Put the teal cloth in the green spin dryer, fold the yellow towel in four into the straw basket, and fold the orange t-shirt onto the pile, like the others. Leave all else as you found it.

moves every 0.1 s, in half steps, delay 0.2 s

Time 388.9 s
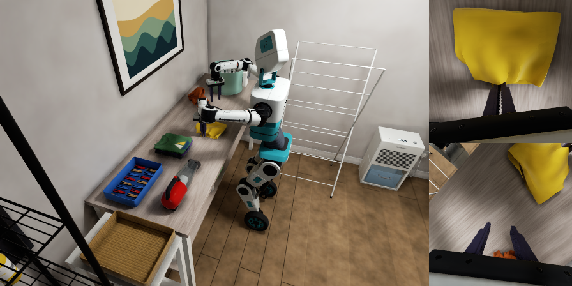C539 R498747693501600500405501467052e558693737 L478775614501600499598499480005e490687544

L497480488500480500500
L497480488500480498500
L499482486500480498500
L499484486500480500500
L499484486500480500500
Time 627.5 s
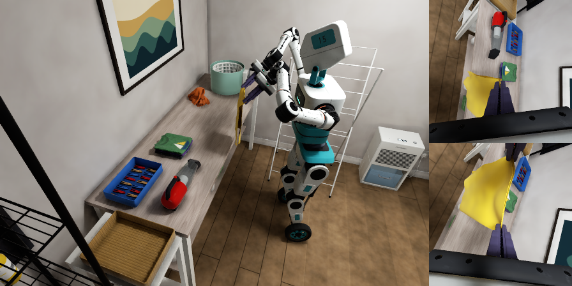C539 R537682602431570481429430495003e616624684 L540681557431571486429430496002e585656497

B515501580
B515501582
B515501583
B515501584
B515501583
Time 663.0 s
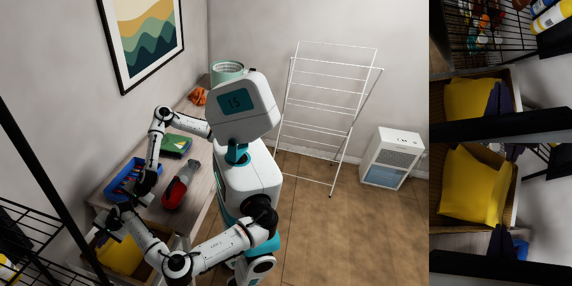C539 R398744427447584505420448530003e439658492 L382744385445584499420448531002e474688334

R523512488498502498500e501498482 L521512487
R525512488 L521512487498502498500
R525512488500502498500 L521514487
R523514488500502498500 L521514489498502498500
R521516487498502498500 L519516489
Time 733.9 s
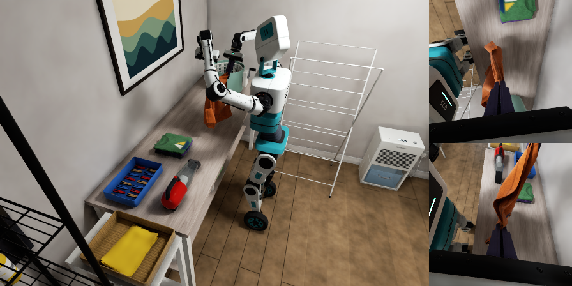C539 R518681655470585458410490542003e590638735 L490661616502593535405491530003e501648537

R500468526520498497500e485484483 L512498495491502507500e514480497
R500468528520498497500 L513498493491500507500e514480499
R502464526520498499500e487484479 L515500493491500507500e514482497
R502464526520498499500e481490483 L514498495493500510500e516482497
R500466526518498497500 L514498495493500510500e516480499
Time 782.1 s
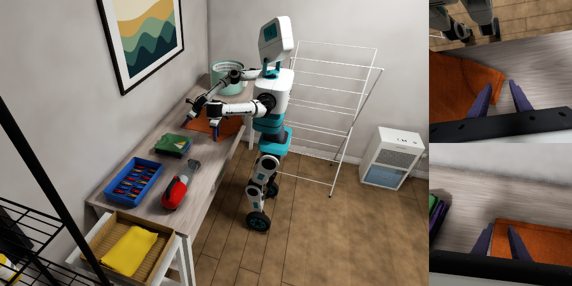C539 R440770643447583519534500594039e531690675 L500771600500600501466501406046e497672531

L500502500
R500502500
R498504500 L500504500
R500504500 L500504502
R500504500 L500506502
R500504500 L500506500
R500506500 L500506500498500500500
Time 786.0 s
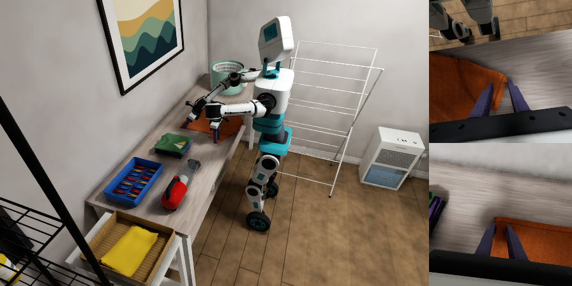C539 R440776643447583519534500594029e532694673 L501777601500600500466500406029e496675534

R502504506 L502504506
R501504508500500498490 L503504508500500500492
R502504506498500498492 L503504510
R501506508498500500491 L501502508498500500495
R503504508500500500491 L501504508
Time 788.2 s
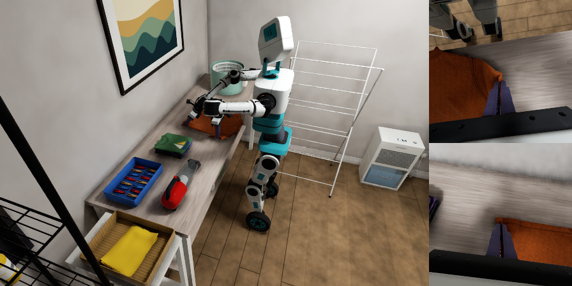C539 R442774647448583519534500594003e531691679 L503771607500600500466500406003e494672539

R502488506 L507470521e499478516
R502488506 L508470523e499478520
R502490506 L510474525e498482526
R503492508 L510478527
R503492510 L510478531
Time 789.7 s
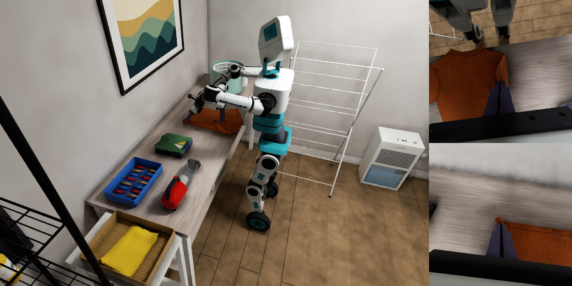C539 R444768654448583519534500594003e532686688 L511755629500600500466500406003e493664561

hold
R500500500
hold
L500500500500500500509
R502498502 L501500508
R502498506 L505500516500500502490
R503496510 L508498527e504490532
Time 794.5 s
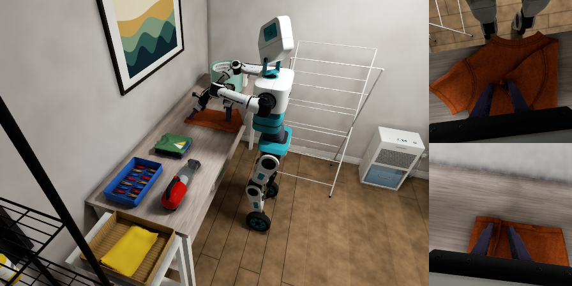C539 R449774673447583519534500594038e537685704 L525776667500600500466500406038e501680602

R505500518500498498500 L507500521e511500517
R505498518 L507500521e511496515
R503492514 L505494514
R503488508 L503486510
R502484506 L500480506
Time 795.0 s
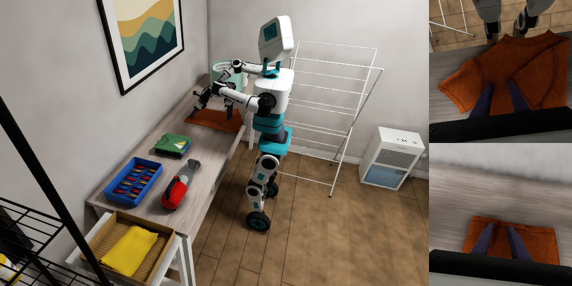C539 R450773678447583518533500594038e539684708 L527775672500600500466500406038e504680606

R502482504 L500478504
R502480504 L500478504
R502480504 L500478504500500500505
R502482504e502484502 L500478502
R502482504e502484502 L500478502
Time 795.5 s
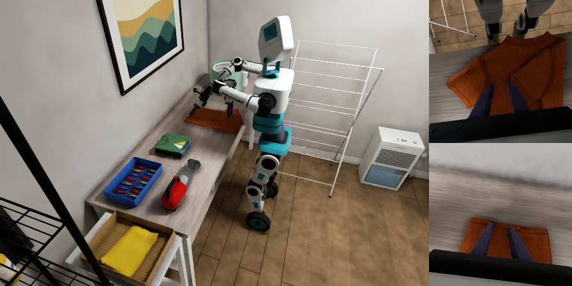C539 R451768680447583518533500594038e540681710 L527769674500600500466500406038e504677606

R502480504e504486504 L500478504
R502482504e504488504 L500480504500500498497
R500484504 L500482502
R500486502 L500486502500500500500
L502492502
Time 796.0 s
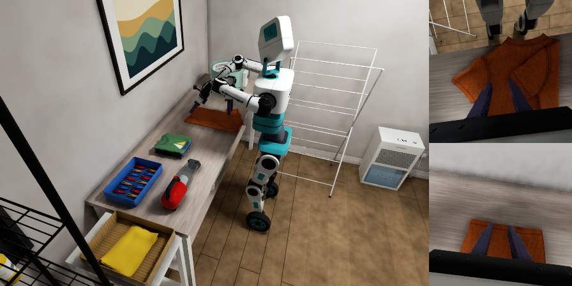C539 R451763681447583518533500594038e541677711 L527764674501600500466500406040e504674606

hold
hold
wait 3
B500500495
B500500481
R500500502 B500500463
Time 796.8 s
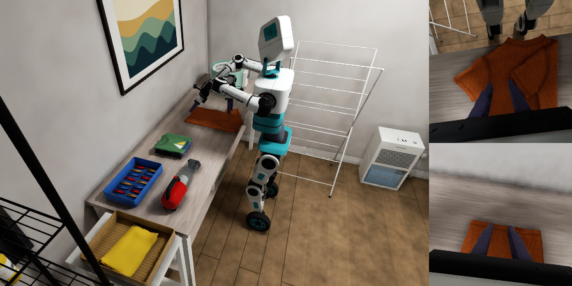C539 R451763681447583518533500594038e541677712 L527763675500600500466500406040e504674606

R502500504 L502500502 B500500451
R502500504 B500500450
B500500459
B500500477
R498500498
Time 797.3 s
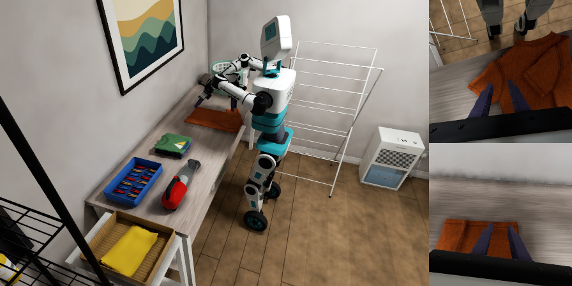C539 R463763703451583526547500588038e558677720 L537763685500600500453500412040e504674622

R498500496
L498500498
R500500500
hold
hold
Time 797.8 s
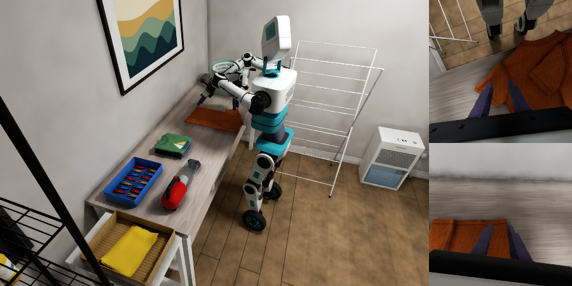C539 R465763705451583527549500587038e559677720 L538763686500600500451500413040e504674622

R502500502 L498500498
R507498509500498498500 L491498489500498502500
R515496519498496496505 L479494479502496504500
R526494534496494494500 L465492461504494504500
R537492547495494492504 L449488448504492506500
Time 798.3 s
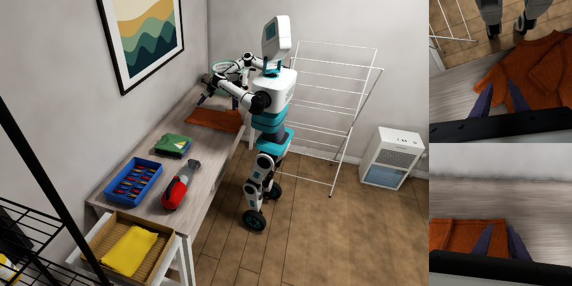C539 R467762707452584526547500588038e560676722 L536762684499600500452500412040e502673620

R542490553495492490500 L442486440503492508500
R542490555497490490500e545486539 L440486438503490510503e468468438
R542492555497490490500e544486535 L440486438501490510500e472466436
R544492555495492490500 L440486438501490508500e475472434
R544490555495492488503 L440486438501490508496
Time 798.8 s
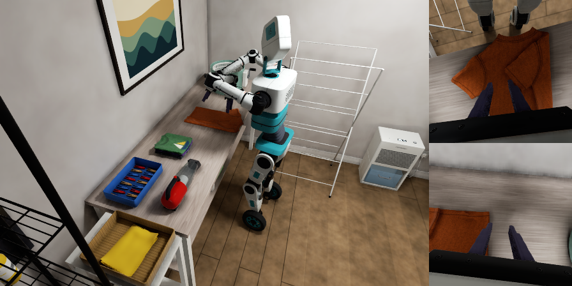C539 R479760723458589518539500592042e572674733 L519758666490599504460500408043e493665604

R545490551495492488500 L440486442503492510500
R552494538495494488500 L437492460503494512500
R563500520495496486500 L431498485505494514500
R572502501495498484500e535488516 L423502513507496519500e500494494
R579504485495498484500e537484515 L418506530506498523500
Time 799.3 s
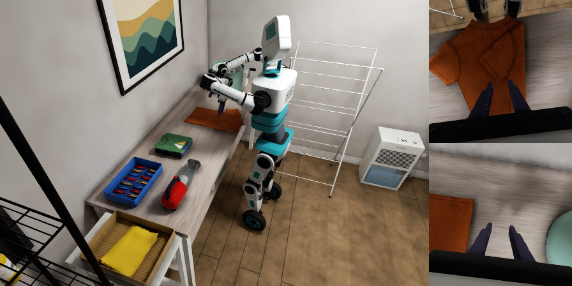C539 R494758732468594511534500594045e584673741 L502756657479597508466501406039e488661588

R582506478493500481500e533488512 L417508538506500523500
R584506476493502481500e529492510 L419508540506500523500
R582506476493500481500 L417506542508500525500
R582506476493500481500 L419508542508500523500
R576508475495500482500 L429508547509500521500
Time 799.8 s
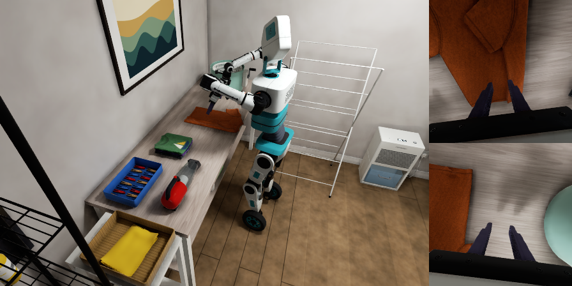C539 R514759727482598506534500594045e594670744 L481758666461591514467500406039e489663592

R568508471495500484500 L440510554507500517500e509518539
R553510466495500488500 L461514567503502510500
R541512463497500492500 L478514579
R533516460498500494500e496496498 L488516583502500502500
R531514460498500494500e494496498 L488516585
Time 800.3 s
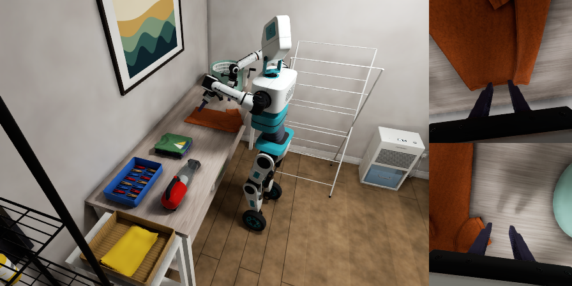C539 R531762718494600502533500594045e600670746 L467761682450585517466499406039e492670604

R531514458496500494500e492498497 L490518586
R531516460496500494500 L492518586
R527522464 L495522576
R522526469498500496500 L494526564
R513528481 L497528540
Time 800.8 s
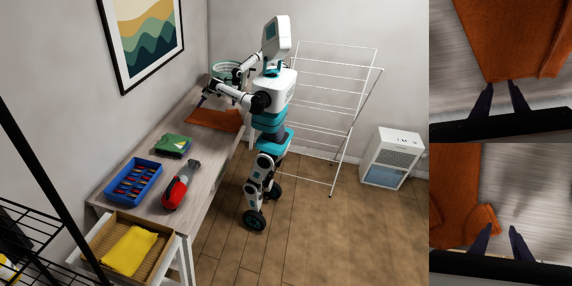C539 R539767707499600501534500594045e598670745 L464766706450585517467499406039e503683622

R507526490 L501524520
R502516496 L501514508
hold
hold
hold
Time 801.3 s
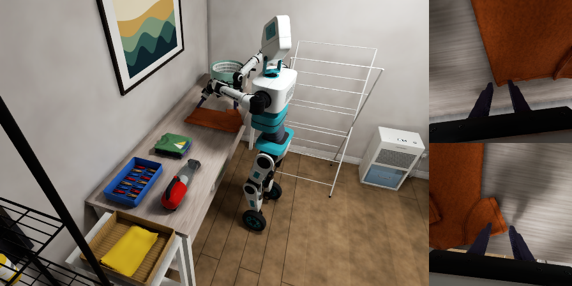C539 R541771705500600500533500594045e596673745 L463770710450585518467500406039e508690627

hold
hold
hold
R498498502
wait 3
R500502500
L500502500
R500504500
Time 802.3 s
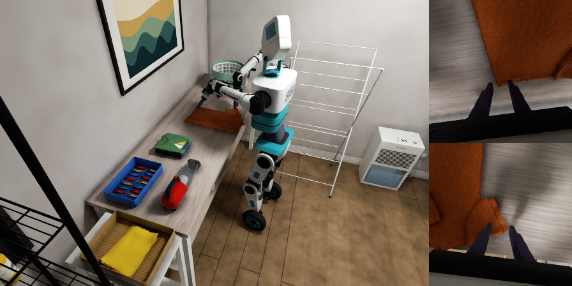C539 R540771705500600500534500594045e596673745 L464770710450585518467500406039e508690627

R500504500 L500504500
R500504500 L500504500
R500504500 L500506500
R500506500
R500506500 L500504500
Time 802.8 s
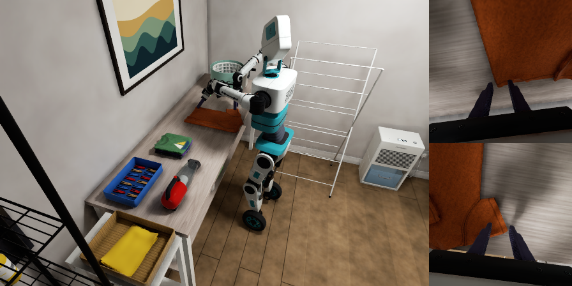C539 R540772705500600500534500594045e595673745 L463771710450585518467500406039e508691627

R500506500 L500504500
R500506500 L500506500
R500506500 L500506500
R500506500 L500504500
R500506500 L500504500
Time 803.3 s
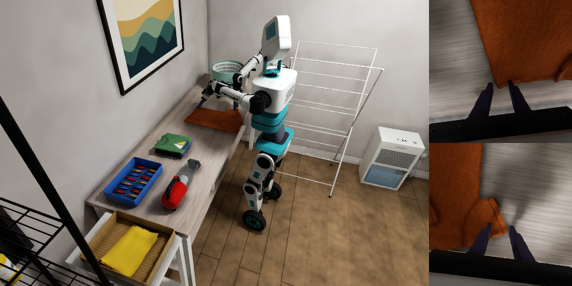C539 R540774705500600500533500594045e595674745 L463773710450585518467500406039e508692627

R500506500500500498500 L500504500
R500506500 L500504500
R500504500 L498504500
R500504500 L500506500
R500506500 L500506500
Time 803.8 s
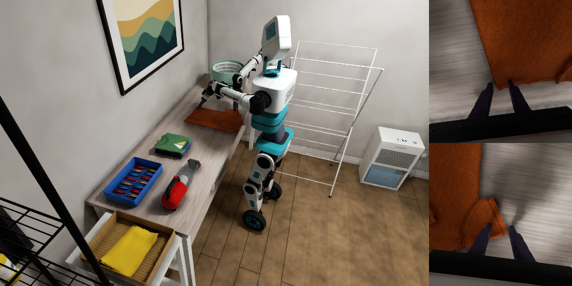C539 R540775705501600500534500594045e594675745 L463774710450585518467500406039e509692628

L500504500
R498504500 L500504500
hold
R500502500
hold
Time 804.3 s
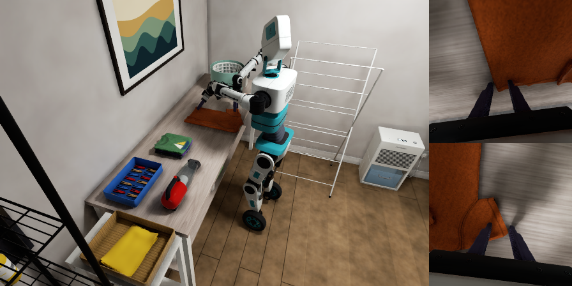C539 R540777705501600500533500594045e593675745 L463775710450585518467500406039e509693628

L500500500500500498500
hold
hold
hold
R500502500 L500502500
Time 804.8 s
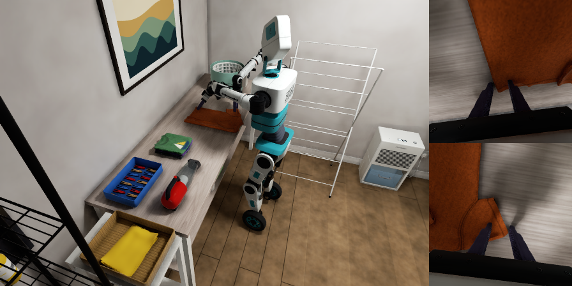C539 R540777705501600500533500594045e594676745 L463775710451585518466500406039e509693628

R500504500 L500506500
L500508500
L500506500
R500504500 L500508500
R500504500500500500491 L500508500500500500493
R500504500
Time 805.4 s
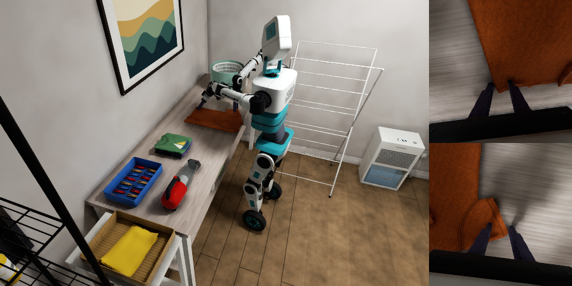C539 R540777705500600500534500594045e593676745 L463776710450585518466500406039e509694628

R500506500
hold
hold
hold
L500508502500500498497
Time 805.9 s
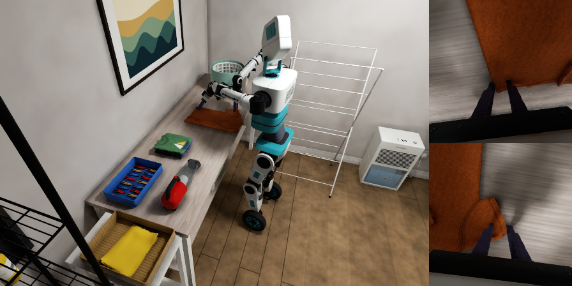C539 R540777705500600500534500594036e594676745 L463776710450585518467500406032e509694628

L500510502500500498509
R502504502500500498493 L502508500500500498495
R500504500 L500508498
R498504496500500500492 L500510496500500498490
R498506494 L498510494
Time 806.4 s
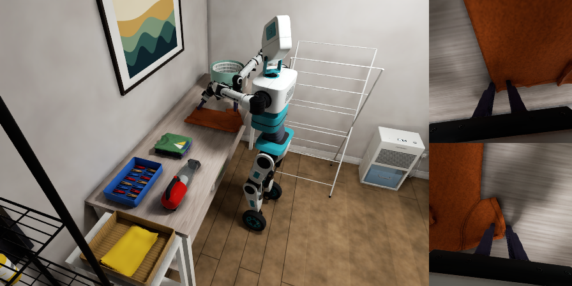C539 R540777705500600500534500594029e594676745 L463776710450585518466500406031e509694628

R496506494500500500492 L498508494500502498490
R497506492 L499508492500500498490
R497504492502500498495 L498508494500500498497
R497506492 L499508492
R497506492500500500495 L499508492
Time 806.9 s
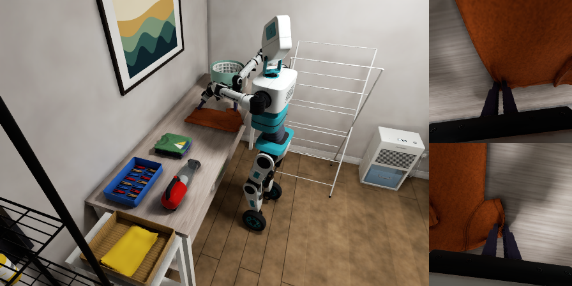C539 R539777703500600500534500594007e592676744 L463776708450585518466500406005e507693626

R499504492 L497508492
R499506492 L497508492
R497506492 L497510490
R497506492 L497508490
hold
